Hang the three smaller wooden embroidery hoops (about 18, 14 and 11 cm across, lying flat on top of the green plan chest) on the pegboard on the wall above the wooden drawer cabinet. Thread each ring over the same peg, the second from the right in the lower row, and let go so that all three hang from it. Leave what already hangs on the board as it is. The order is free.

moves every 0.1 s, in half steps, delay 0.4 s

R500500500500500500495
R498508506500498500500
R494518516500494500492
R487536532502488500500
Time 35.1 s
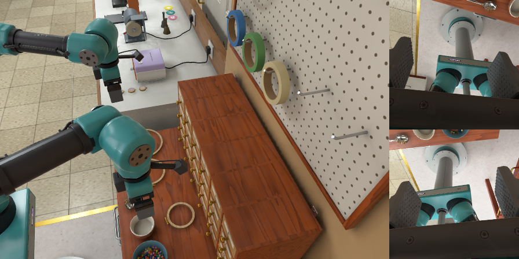C548 R466662339500600500533500406094 L431661437500600499533499406094

R481554546502482498494
R475568557502478498500
R473574563502476498495
R471578567504474498500
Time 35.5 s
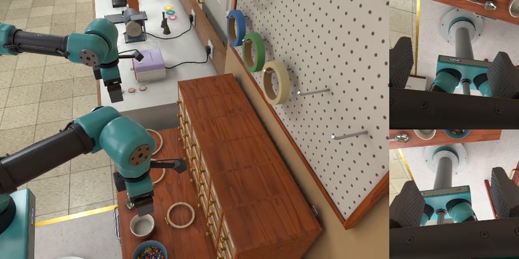C548 R465665341500600500536500407084 L431661437500600499533499406094

R471578567504474498495
R471576565502474498500
R471578567502474500495
R471578567504474500500
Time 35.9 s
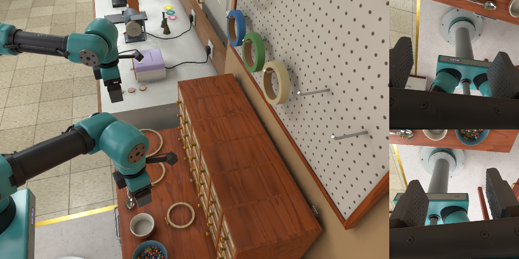C548 R459680354501600501551501414073 L431661437500600499533499406094

R471576565504476498495
R471576565504476498500
R471574565504474498495
R471574567504474498500
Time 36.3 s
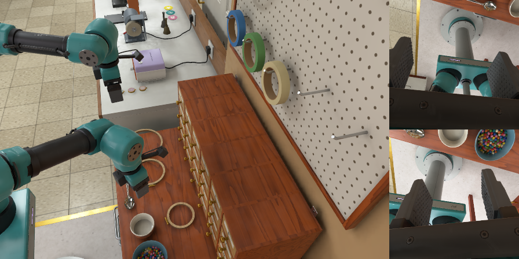C548 R453697369501600503568502426063 L431661437500600499533499406094

R469576569504474498495
R472574571502474498500
R472570573502474500494
R472570575502474500500
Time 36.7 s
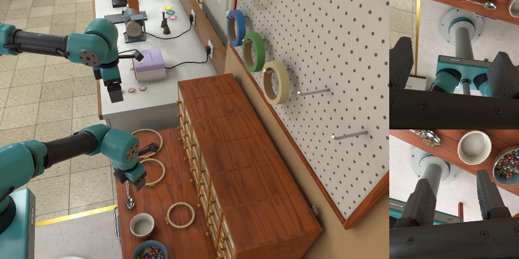C548 R447714383502600506581502441053 L431661437500600499533499406094

R472566575502474498495
R472560581502474498500
R472554583500474500495
R472548589500474500500
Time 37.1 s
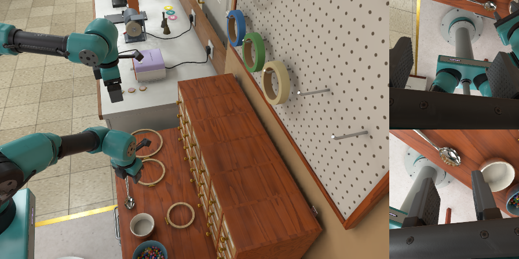C548 R440731399501600508591503458042 L431661437500600499533499406094

R472540591500474500495
R470528595498474498500
R470518597496474498500
R470508599496472498500
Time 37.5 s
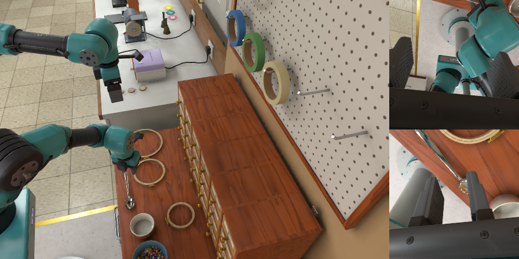C548 R434744417500600508597502477031 L431661437500600499533499406094

R472502601496472498500
R472500601496474498500
R472502599496474498500
R474516589496476498500
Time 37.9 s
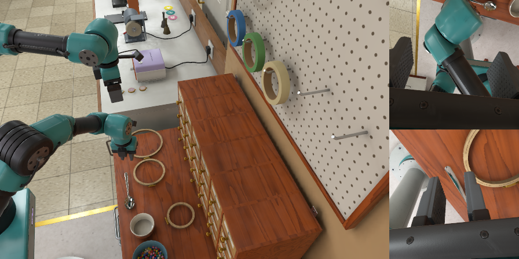C548 R427749438499600505600501497026 L431661437500600499533499406094

R480536574496480498500
R489546546498488498500
R494542518
R500530504
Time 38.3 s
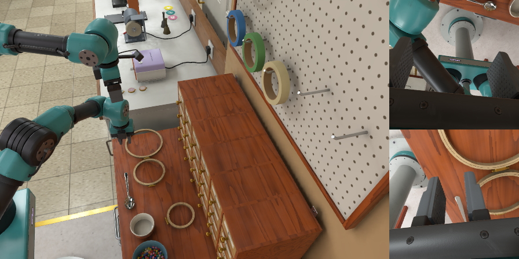C548 R421750460500600502598500518026 L431661437500600499533499406094

hold
hold
R500502498
R498512498
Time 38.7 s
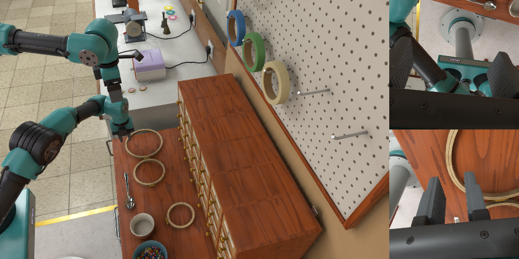C548 R419759468500600500597500525026 L431661437500600499533499406094

R498524496500500502500
R496540496
R496548498
R498544500
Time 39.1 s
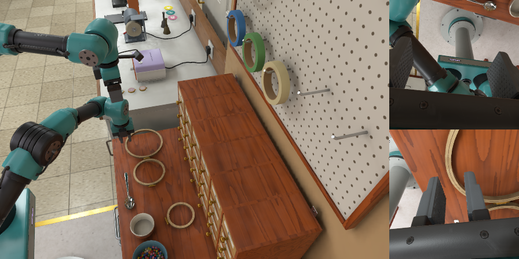C548 R419760468501600500597499525026 L431661437500600499533499406094

R500530498
R498516498
hold
R500500500
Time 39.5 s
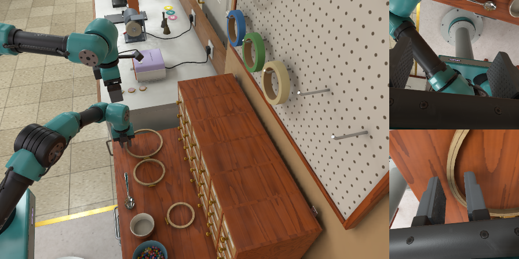C548 R418769468500600500597500525026 L431661437500600499533499406094

hold
R500500500500500500473
hold
hold
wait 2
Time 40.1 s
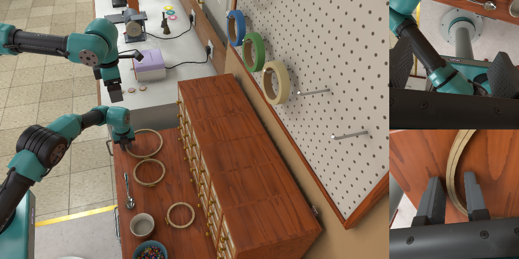C548 R418772467500600500597500525026 L431661437500600499533499406094

hold
hold
hold
R500484500
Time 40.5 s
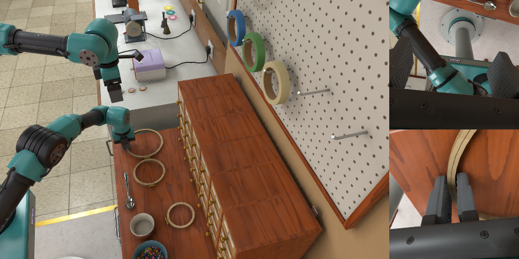C548 R418772467500600500597500525011 L431661437500600499533499406094

R500464500
R502438498500500498500
R504420490500500496500
R513414466502500486500
R525424441503500474500
R530438423505500468500
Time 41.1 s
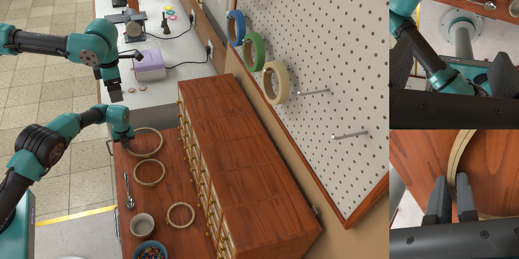C548 R418768467500600500597500525011 L431661437500600499533499406094

R534448415505500464500
R538454411505498464500
R540454413505498466500
R544452413507498468500
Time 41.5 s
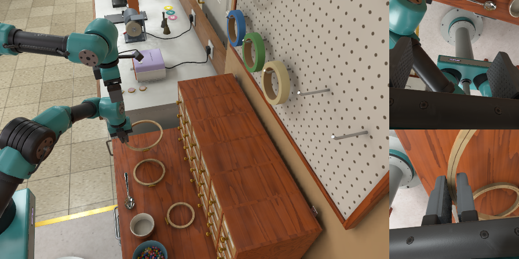C548 R421751460511599502596489525011 L431661437500600499533499406094

R544452417507498472500
R546448421507498474500
R552444425507498474500
R558440427507498476500
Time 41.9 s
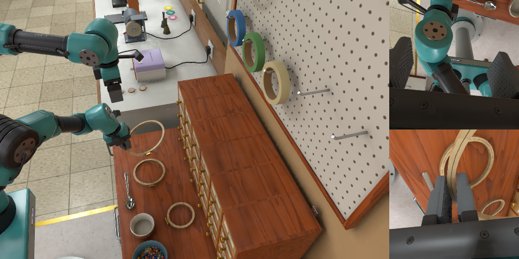C548 R429740441537593506589463525011 L431661437500600499533499406094

R561438431506498478500
R561438439506500478500
R563436443506500480500
R567436445506500482500
